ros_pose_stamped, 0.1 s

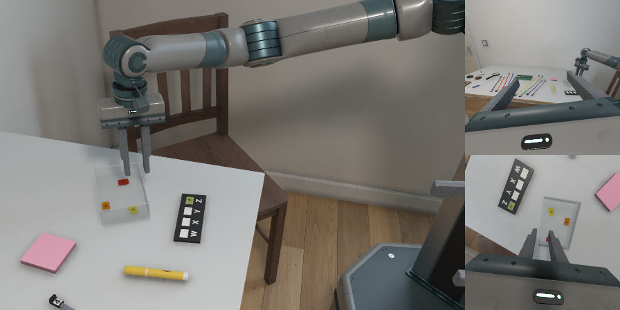R 713 -541 72, 5 9 -99, 89 -45 0, 31. L 616 71 312, 68 -73 -7, -71 -68 18, 128. Camera 1156 173 778, -56 -54 -62, -73 69 6
right_pose: {position: {x: 0.7126, y: -0.5411, z: 0.0722}, orientation: {x: -0.850, y: -0.524, z: -0.044, w: 0.026}}
right_gripper: {position: 0.0305}
left_pose: {position: {x: 0.6156, y: 0.0708, z: 0.3124}, orientation: {x: 0.696, y: -0.228, z: 0.597, w: 0.327}}
left_gripper: {position: 0.1280}

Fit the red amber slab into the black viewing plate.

right_pose: {position: {x: 0.7281, y: -0.5636, z: 0.0820}, orientation: {x: -0.850, y: -0.524, z: -0.043, w: 0.027}}
left_pose: {position: {x: 0.6159, y: 0.0709, z: 0.3122}, orientation: {x: 0.695, y: -0.228, z: 0.598, w: 0.328}}
